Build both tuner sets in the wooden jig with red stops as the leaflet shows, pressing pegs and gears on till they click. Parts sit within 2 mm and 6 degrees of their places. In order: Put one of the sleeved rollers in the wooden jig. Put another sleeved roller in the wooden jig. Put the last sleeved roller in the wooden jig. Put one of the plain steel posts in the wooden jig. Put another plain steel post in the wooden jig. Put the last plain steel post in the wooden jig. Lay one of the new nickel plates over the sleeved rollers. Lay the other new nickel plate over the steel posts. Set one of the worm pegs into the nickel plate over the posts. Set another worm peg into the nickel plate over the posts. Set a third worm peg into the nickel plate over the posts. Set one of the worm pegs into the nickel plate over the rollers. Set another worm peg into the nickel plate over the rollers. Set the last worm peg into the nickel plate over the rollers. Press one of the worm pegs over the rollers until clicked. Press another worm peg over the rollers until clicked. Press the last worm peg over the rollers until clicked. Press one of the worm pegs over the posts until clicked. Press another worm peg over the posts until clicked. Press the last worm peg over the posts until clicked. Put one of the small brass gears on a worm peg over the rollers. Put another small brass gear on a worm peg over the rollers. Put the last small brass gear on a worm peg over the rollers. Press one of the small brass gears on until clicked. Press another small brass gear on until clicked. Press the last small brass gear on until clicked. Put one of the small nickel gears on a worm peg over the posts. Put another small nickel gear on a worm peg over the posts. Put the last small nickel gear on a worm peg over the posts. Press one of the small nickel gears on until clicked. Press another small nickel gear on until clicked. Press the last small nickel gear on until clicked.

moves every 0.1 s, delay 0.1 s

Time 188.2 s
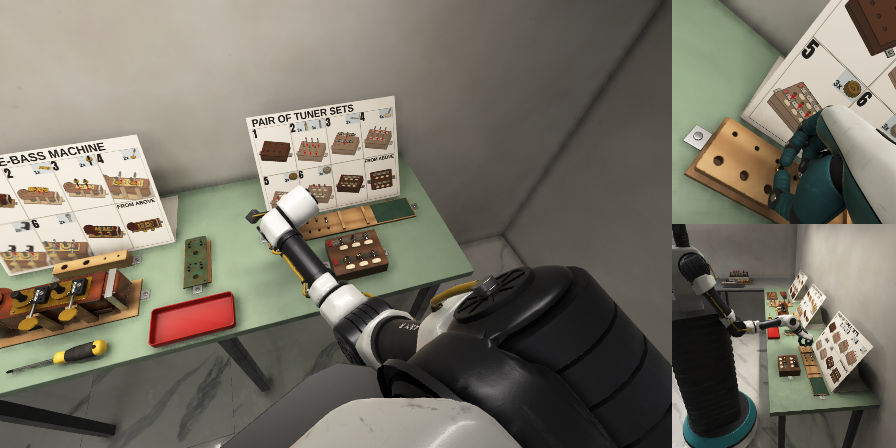C552 R474674388500600503475497597000t518535606i519554608m506544567r490540559l479539554e519628290 E462552

R552497476
R553498475498500499500m500501499r500501499
R553498476
R553499476
R554499476498500500500
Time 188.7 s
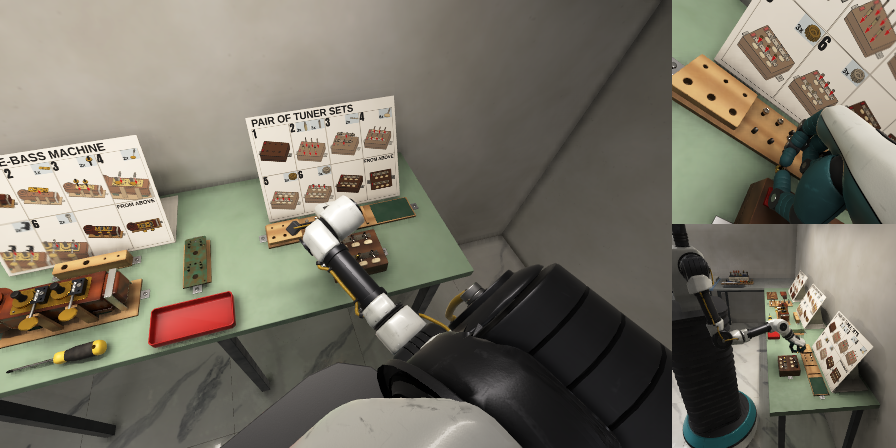C552 R498673376500600502475498597000t517535606i519554608m506545564r490541558l479541552e546631280 E462552

R551499477
R546499479
R536500483
R525502488
R513504493
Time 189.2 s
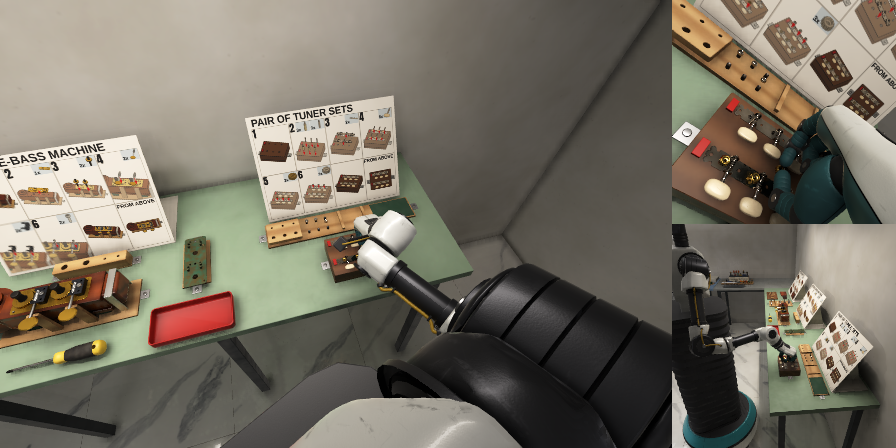C552 R520673366500600500475500597000t517535606i519554608m506545564r490541558l479541552e573621276 E462552

R505507497
R501506499500499499500
R499504500
hold
R499499500
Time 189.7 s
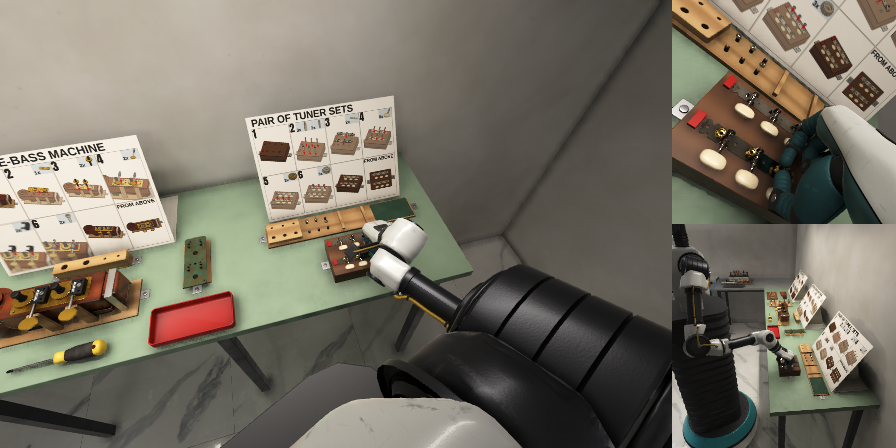C552 R523676365500600500474500597000t517535606i519554608m506545564r490541558l479541552e574620275 E462552

hold
hold
hold
R499499500
R498499501
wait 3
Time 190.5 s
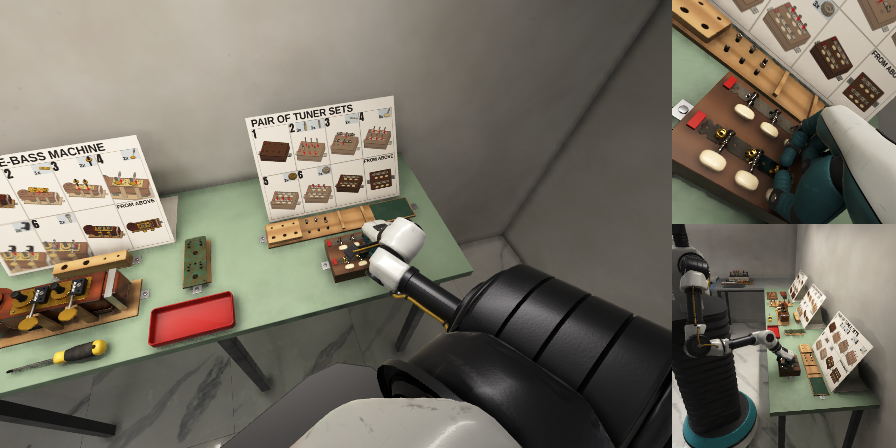C552 R523676365500600500474500597000t517535606i519554608m506545564r490541558l479541552e574621275 E462552

Rt500503499i500497499r500501500
Rt500501500i500499500
Rt500499500i500501500r500499500
Rt500496500i500503500r500499500
Rt500494500i500506499
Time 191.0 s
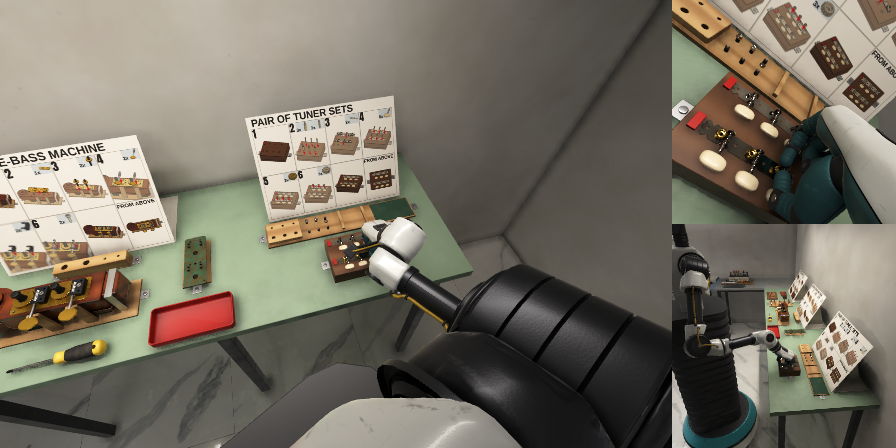C552 R523676365500600500474500597001t517534606i519555608m506545564r490541558l479541552e574621275 E462552

Rt500493500i499509500m500499504r500500503l500500502
Rm500500506r500499504l500499503
Rt500498500m500500506
R499498500t500502500m500500505
R499490500m500499504r500500502l500500502
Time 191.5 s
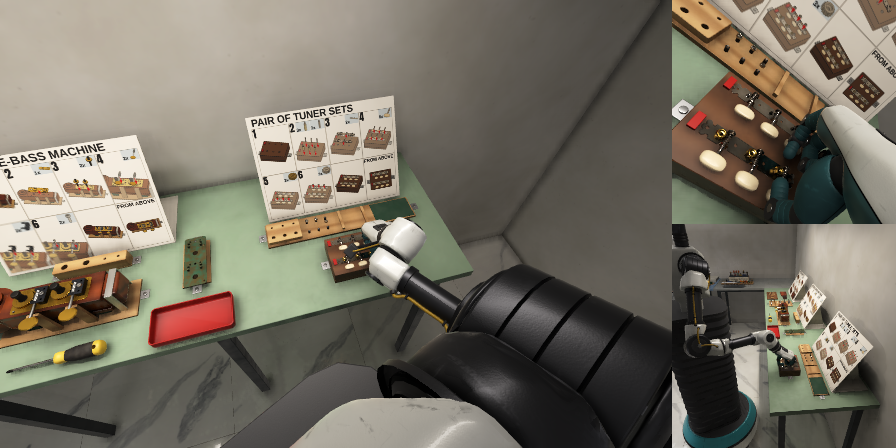C552 R523676365500600500475500597012t517528606i518564608m506544571r490540562l479540555e574621275 E462552

R499481500
R500477500r500500502
R500480500r500500502l500500502
R500488500r500500502
R499494500
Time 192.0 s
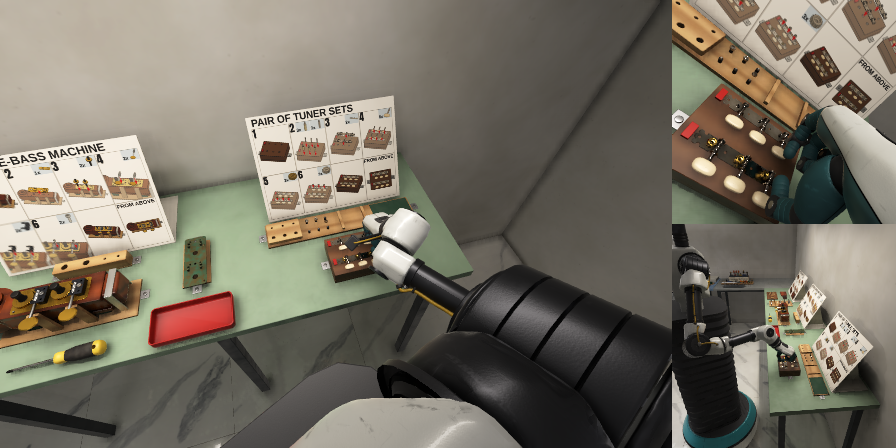C552 R523668365500600501474500597009t517530606i518564608m506543574r490540565l478540558e579616278 E462552

Rr500500501l501499501
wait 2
Rt504501501i499503501m500500502
Rt525513502i498520508m500500514r499499505l500500502
Rt542531495i499549507m498528545r498509535l499500514
Rt542547482i506565493m497581544r494552554l492521540
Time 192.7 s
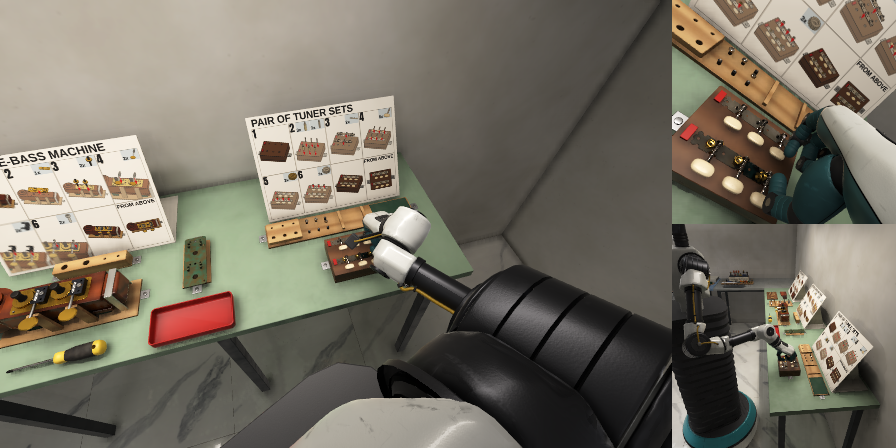C552 R523668365500600500474500597009t533536609i516578615m506542584r490539570l479539561e579616278 E462552

Rt521554470i507554481m499601514r493596530l483563537
Rt497547469i509528482m501575486r495588499l479577512
Rt488528481i506510491l487557488
Rt491511494i502500501m500506495l497522487
Rt497494505i494477519m499479512r500493504
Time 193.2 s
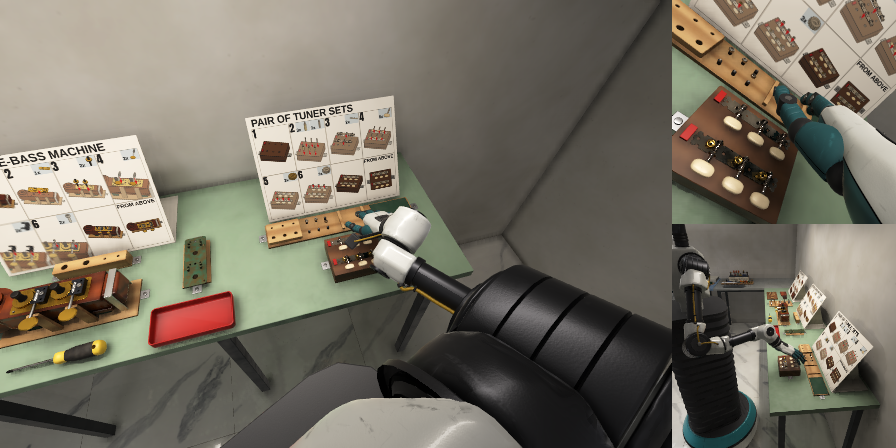C552 R523668365500600500475500597028t559602574i526642598m504647609r483638605l459616592e579616278 E462552

Rt495478512i491445530m499432514r502455516l502484509
Rt485464512i492419522m501405481r505414496l511442509
Rt473457503i497435507m503426454r506417459l517425479
Rt472463495i501464498m502467455r505453447l513446461
Rt481476496i501489498l509482465
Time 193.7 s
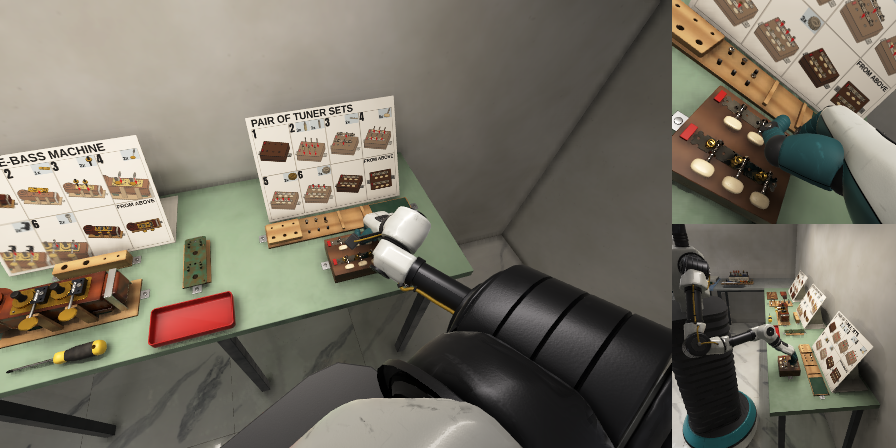C552 R523668365500600500475500597000t537562586i516558627m506546587r489543587l472545586e579616278 E462552

Rt490489497i500496499l503498485
Rt498498499i500498500m500500498l501499494
R492499497t498498498i500495499
R480499493
R468499489
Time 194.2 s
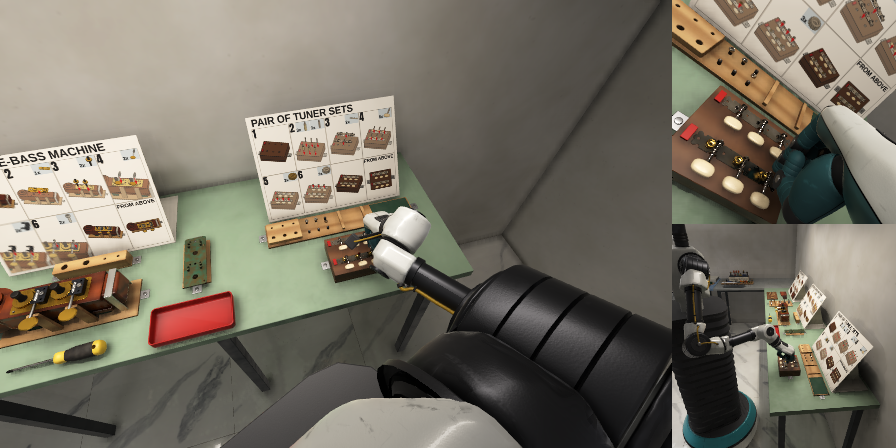C552 R522668364500600500475500597000t522545581i517550625m506544575r490540566l477538560e576619276 E462552

R459500486
R462503487
R473507491
R487509495
R496508498
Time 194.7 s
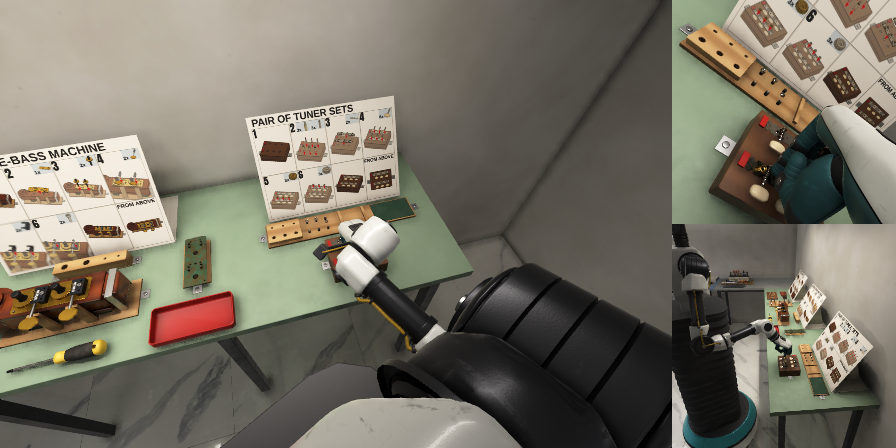C552 R507670360501600500474500597000t521544581i517548624m506544574r490540566l477538560e556630269 E462552

R500507499
R500509499
R500512497i500499500
R500516496499501500500i500499500
R501517495i500501501
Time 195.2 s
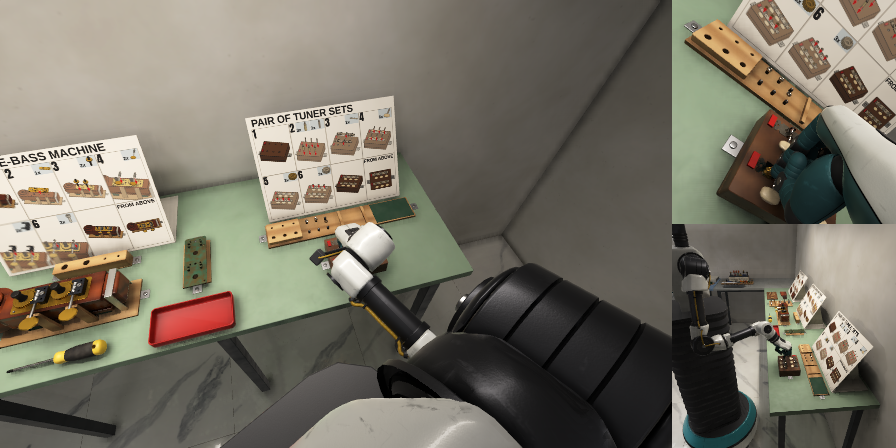C552 R506673360500600502474498597000t521544581i518544623m506544574r490540566l477538560e555630268 E462552

R501517495i499505502
Ri499504501
hold
Ri499506502
Ri499505502
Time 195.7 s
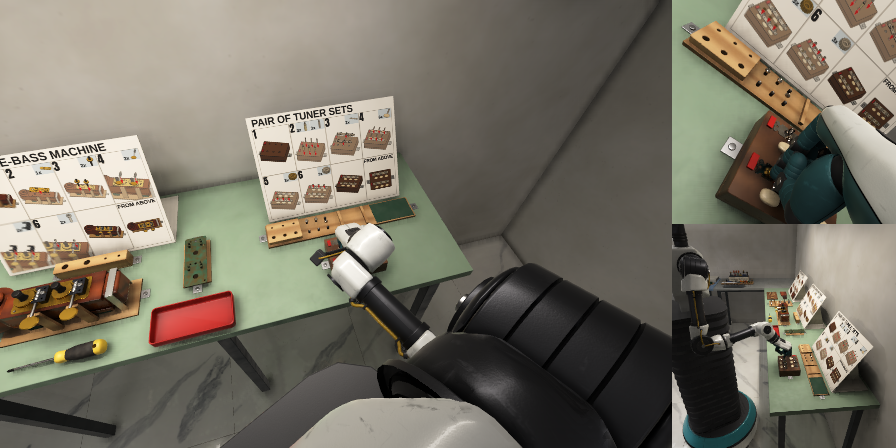C552 R506673361500600503475497597000t521544580i518543623m506544574r490540566l477538560e554630269 E462552

R501516493
R500509494i499506502
R500502496i499506502
R499495497i499506502
R500490499i499506502
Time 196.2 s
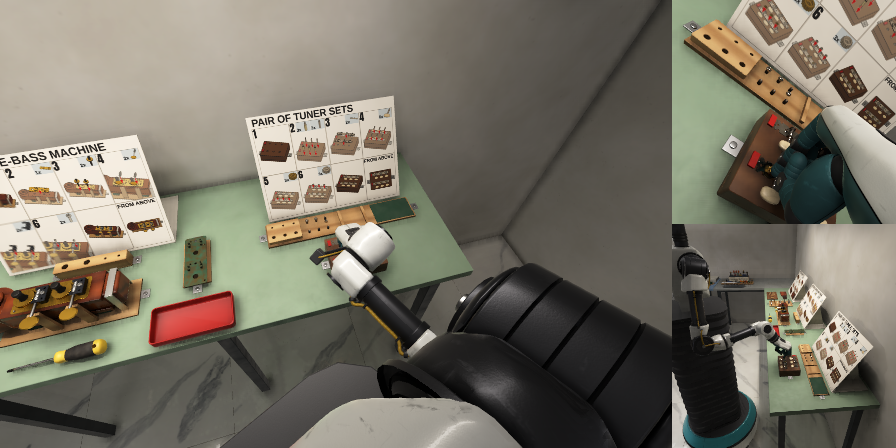C552 R506672360500600500475500597000t521544580i517548624m506544574r490540566l477538560e555630268 E462552

R510488503
R520492505i500498500
R522499506i501496499
R516505504
R508506502
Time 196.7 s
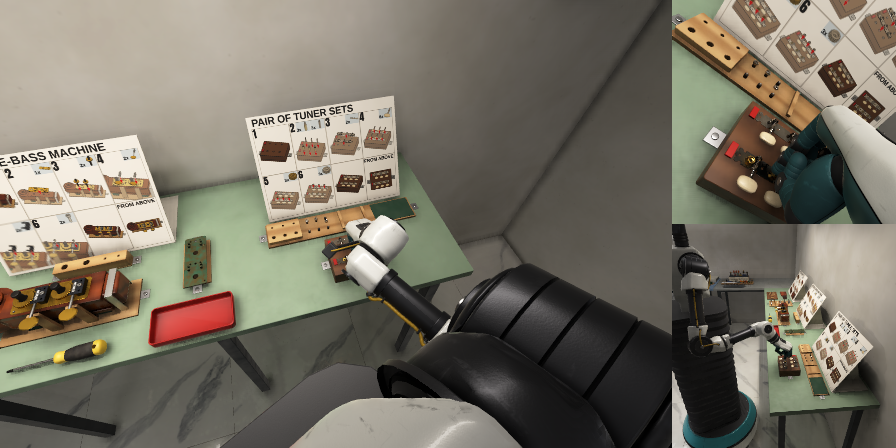C552 R514670361500600500475500597000t521544580i517548625m506544574r490540566l477538560e565626272 E462552

R502506500
R499507499
R499510498i500499500
R501514497
R501517496i499502501
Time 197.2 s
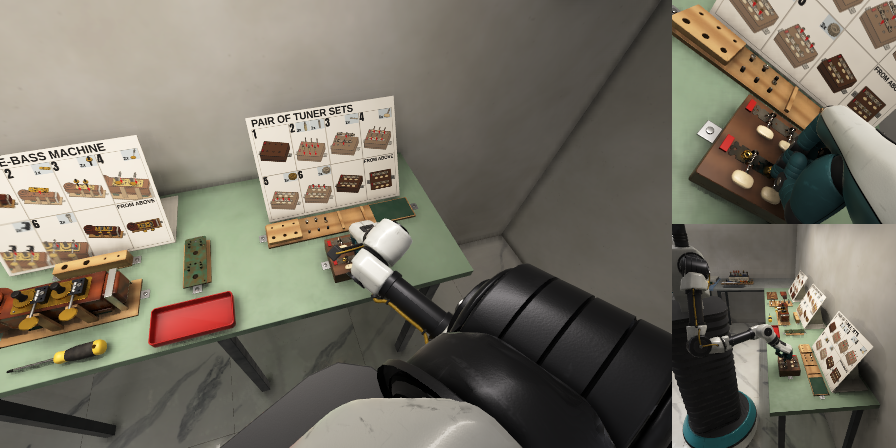C552 R514673362500600502475498597000t521544580i518545624m506544574r490540566l477538560e566626272 E462552

R501517496
Ri499504501
Ri499506502
Ri499505502
hold
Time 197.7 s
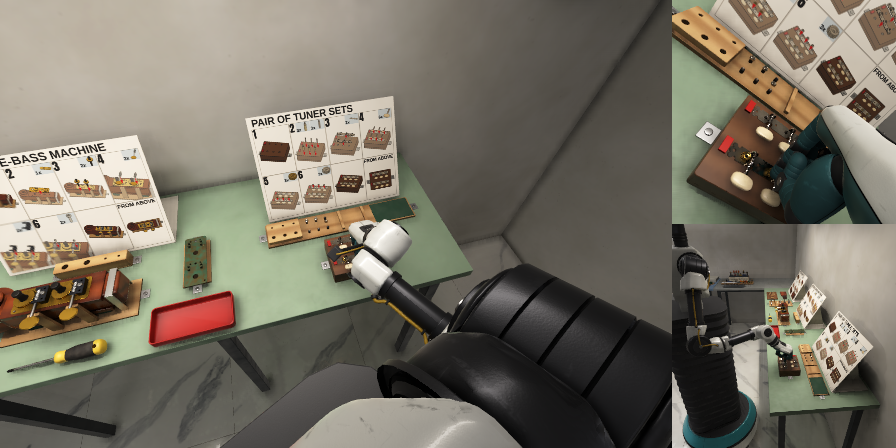C552 R514673363500600503475497597000t521544580i518543623m506544574r490540566l477538560e566626272 E462552

Ri499506502
R501513495i498509503
R500505496i498508503
R500498498
R499492499i498509503
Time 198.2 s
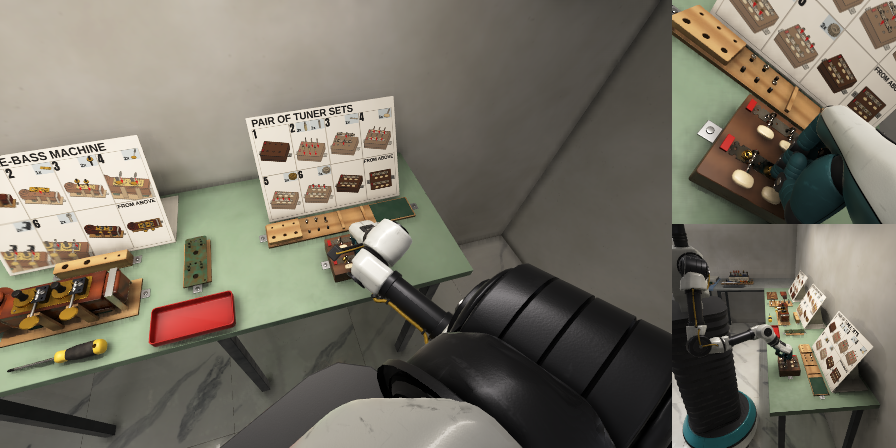C552 R515672362500600500475500597000t521544580i517548625m506544574r490540566l477538560e566625272 E462552

R505489501i499506502
R515489504
R522495505i501497499
R519502505i501495499
R512506503
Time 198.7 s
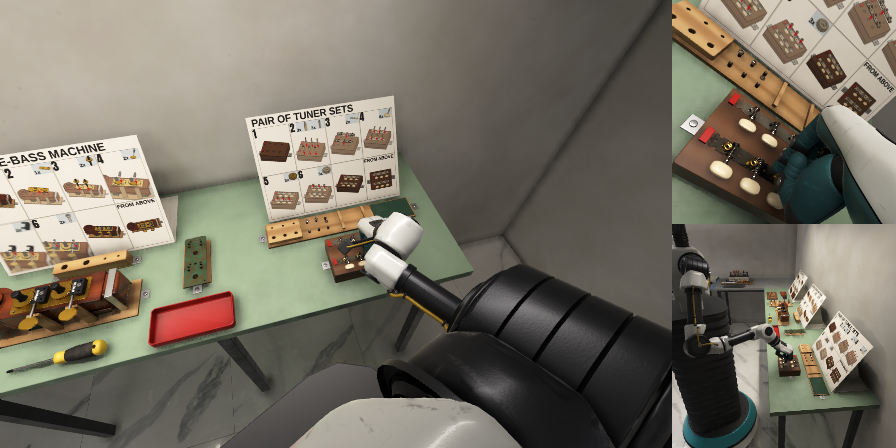C552 R522670363500600500475500597000t521544580i517550625m506544574r490540566l477538560e576619275 E462552

R504506502
R500507500
R499509499
R500511498
R501516496i500502501
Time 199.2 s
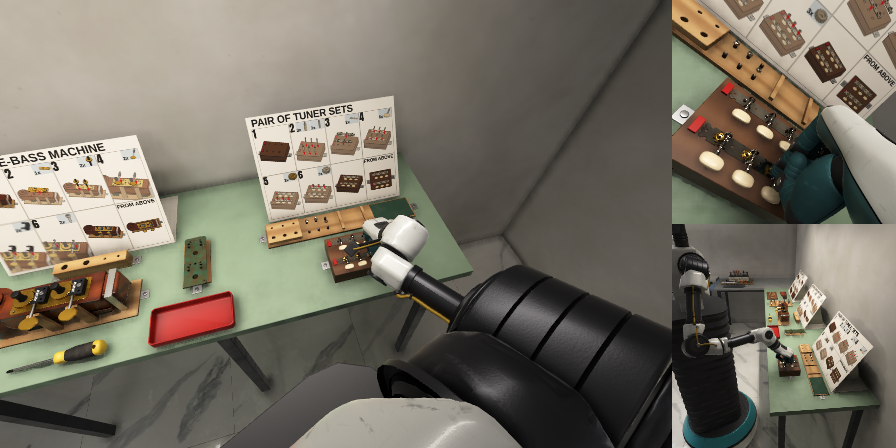C552 R523673364500600501475499597000t521544580i518545624m506544574r490540566l477538560e577619275 E462552

R501517496
hold
Ri499505502
Ri499506502
hold
R501516495i499506502
R501509496
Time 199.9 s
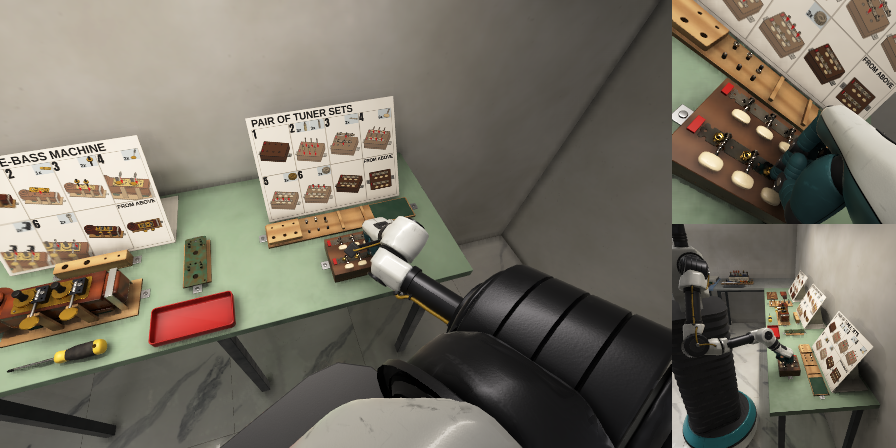C552 R523673365500600503474497597000t521543580i518544623m506544574r490540566l477538560e576619276 E462552

R500502497i499506502
R499495498i499507502
R499489499499500499500i499507502
R498488496502500493500i499507502
R498492493504500487500i499503501
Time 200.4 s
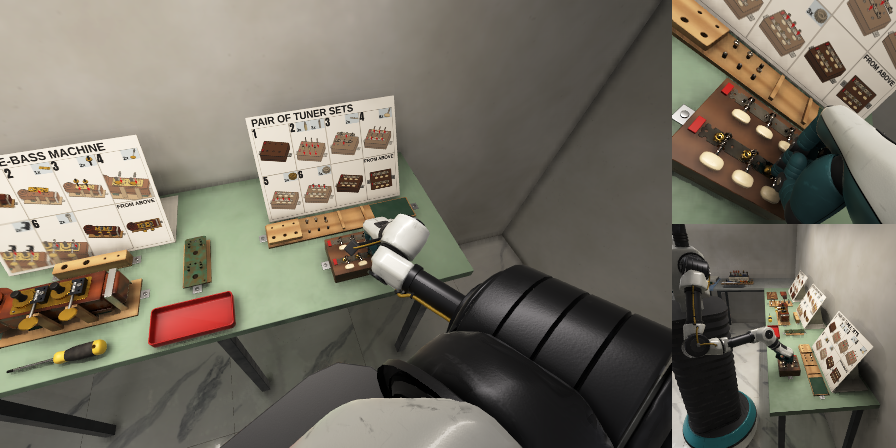C552 R523670363501600500475500597000t521544580i517548625m506544574r490540566l477538560e577618275 E462552

R496496491505500483500i500499500
R497497492504500484500
R498498494502500489500
R499499498501500495500
hold
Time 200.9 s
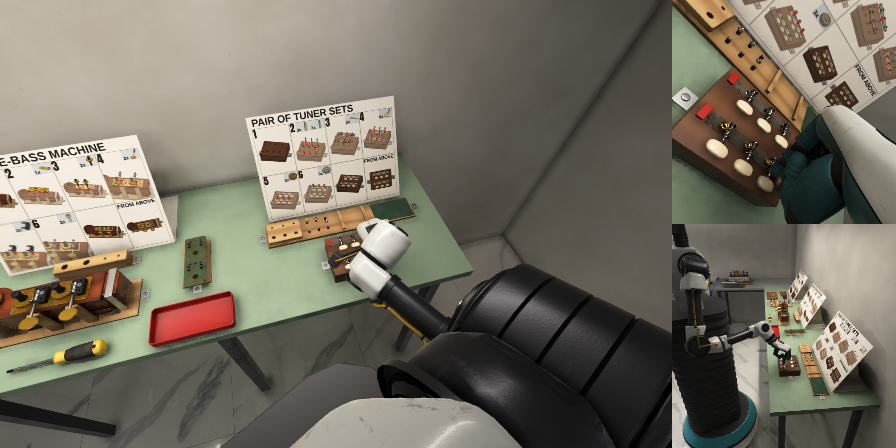C552 R524669361523597506475500597000t521544580i517548625m506544574r490540566l477538560e565627269 E462552

hold
hold
Rt500501502i500503501
Rt499498518i498517504
Rt496481538i497537504l501500500
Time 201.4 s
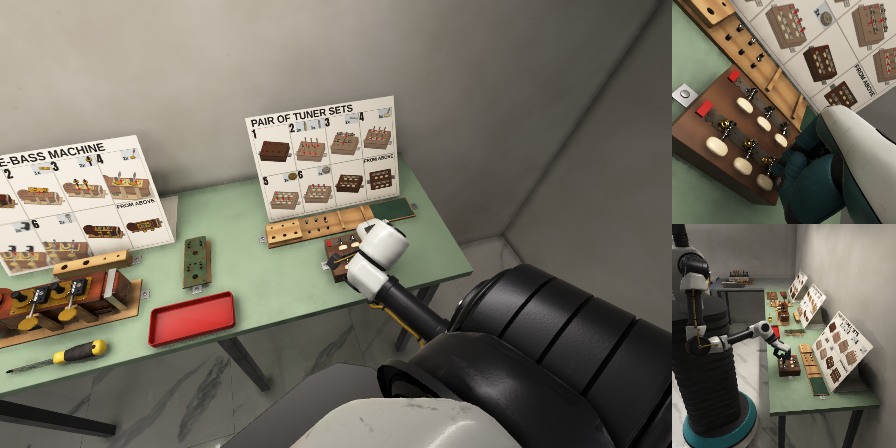C552 R523669361523597506475500597000t521544586i517554626m506544574r490540566l477538560e564627269 E462552

Rt495458540i498547499
Rt495449523i500540495
hold
Rt499483498l501501500
Rt500493498
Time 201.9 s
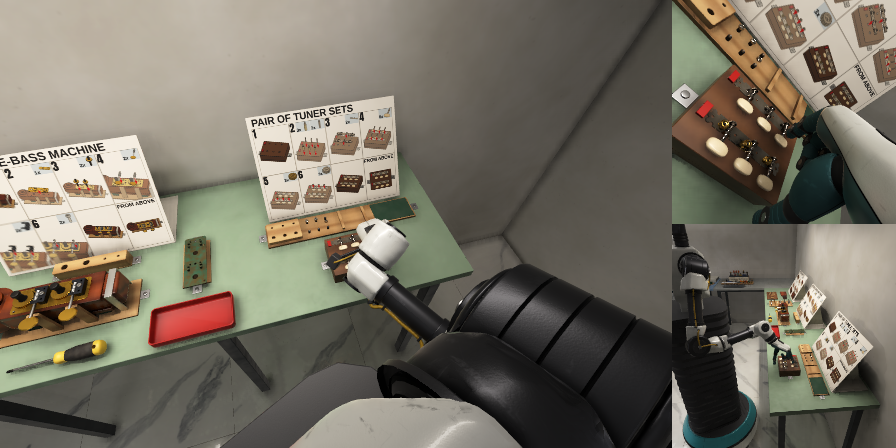C552 R523669361523597506475500597067t515493624i515605624m506544574r490540566l478538560e564627269 E462552

hold
hold
R497496502t500513501i500486502
R493494504t500517499i500482498
R487496510500500501500t500516496i500485496
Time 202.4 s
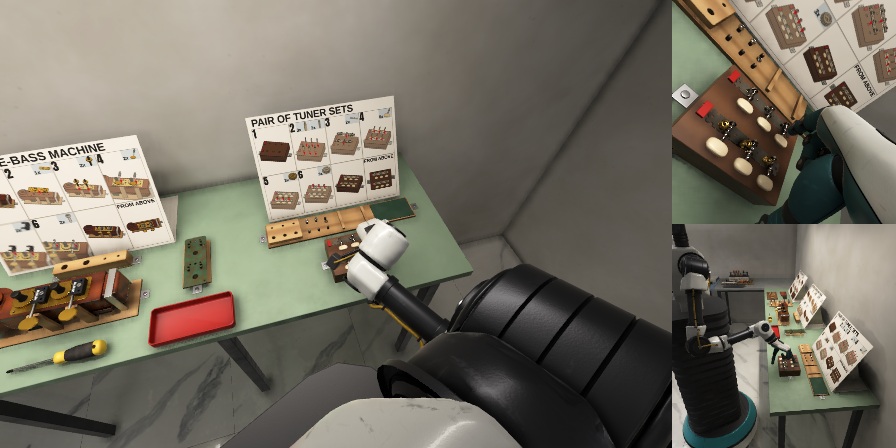C552 R523668361523597506475500597060t515496624i515597625m506544574r490540566l479539560e563627270 E462552

R481500514499500502500t500512489i501487484
R478502518499500503500t501511485i501488485
R477502518499500504500t501511487i501490489
R478502518499500504500t501512493i501490497
R478501518500500504500t500510498i501488500
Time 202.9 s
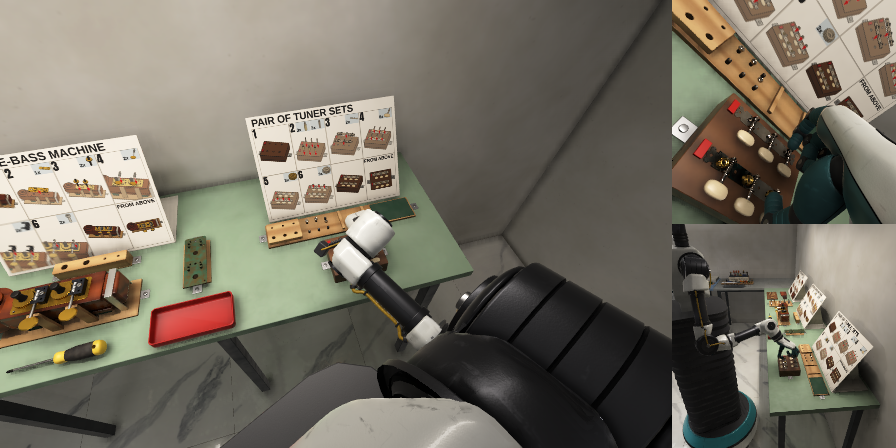C552 R514669369519598505475500597027t517517607i516575608m506544574r490540566l479539560e552630276 E462552

R478501518500500504500t501510499i501493500
R478501517500500504500t501507500i501495500
R478501517499500504500
R478502517499500504500t499494500i500496499m500500499r500500499l500500499
R478502518500500504500t500497500i500499500m501500500r499500500l500499500
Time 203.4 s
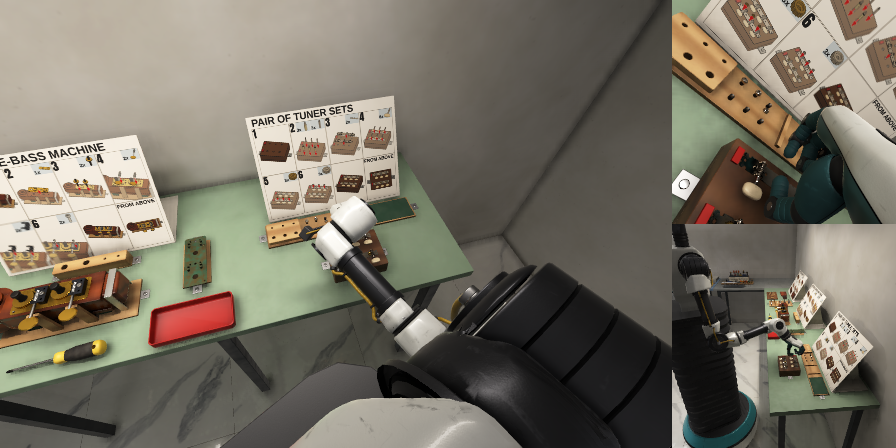C552 R504670378512599503475500597010t518529607i518564608m506543574r490540566l479539560e541631283 E462552

R479502517500500504500i500499500m500500501
R479501517500500504500t500504499i500498499m500500499r500500499l500500499
R478501517500500504500t500501500i500499500m499500500r501500500l500501500
R478501517500500504500t500503499i500498499m500500499r500500499l500501499
R478501517499500504500t500502500i500501500m500500501r500500501l500500501
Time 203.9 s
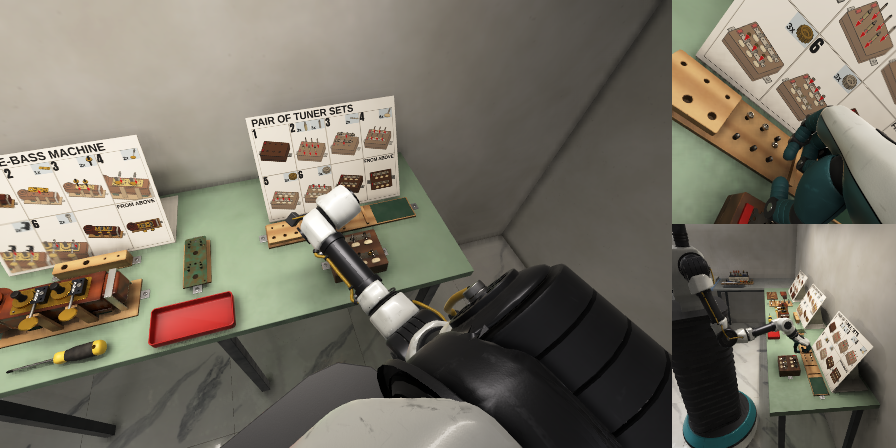C552 R493672386506600503475499597010t517528606i518562607m506543574r490540566l479539559e531629291 E462552

R479501517499500504500
R479502517500500504500
R479505516
R480508515
R485514511
